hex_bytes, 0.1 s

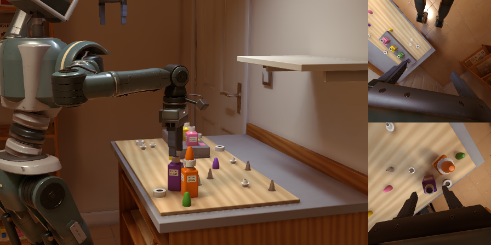R -23 329 1370, 1 100 -1, -24 0 -97, 62. L -280 -39 1989, 0 100 0, -77 0 64, 110. Base. Camera 1320, 0 18 98, 100 0 0

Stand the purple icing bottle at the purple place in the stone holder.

7FB7F38808007FF83B6F6800800800800800800000800800800
